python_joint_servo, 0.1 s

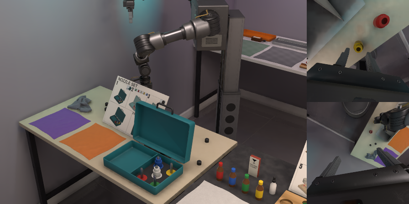R joints 147 -2 -144 95 -29 52 -172, 520 -85 552, 0 0 -100, 0 100 0, 110. L joints 79 12 -126 95 -52 -14 -16, 442 133 87, 0 0 -100, -12 -99 0, 50. Torso joints 918. Base. Camera 397 2316 1230, 0 -88 -47, -100 1 -2
right.servo_j([2.564, -0.030, -2.515, 1.663, -0.515, 0.915, -3.005])
right.gripper.move(0.110)
left.servo_j([1.384, 0.218, -2.204, 1.661, -0.913, -0.241, -0.271])
left.gripper.move(0.050)
torso.move(0.918)
base.move(0.000, 0.000, 0.000)

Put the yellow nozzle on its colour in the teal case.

right.servo_j([2.564, -0.030, -2.515, 1.662, -0.515, 0.915, -3.005])
left.servo_j([1.371, 0.215, -2.208, 1.643, -0.904, -0.243, -0.283])
left.gripper.move(0.044)
base.move(0.000, 0.000, 0.001)
